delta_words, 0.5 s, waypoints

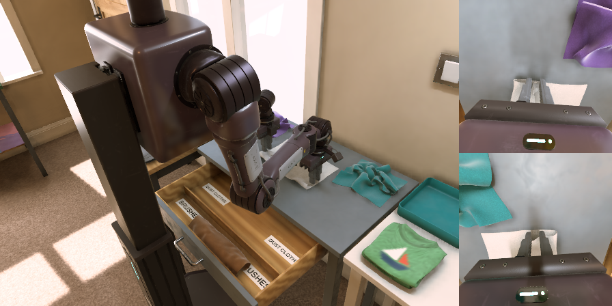R 222 790 883, 1 100 0, -79 1 -62, 16. L 73 791 1094, 1 100 0, 79 0 62, 16. Base. Camera 1613, -6 59 80, 100 10 0

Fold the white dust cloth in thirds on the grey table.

R right 96 up 24 away 61 tipaway 1 tipright 1 L right 90 up 25 away 62 tipaway 1 tipright 1 B500500500
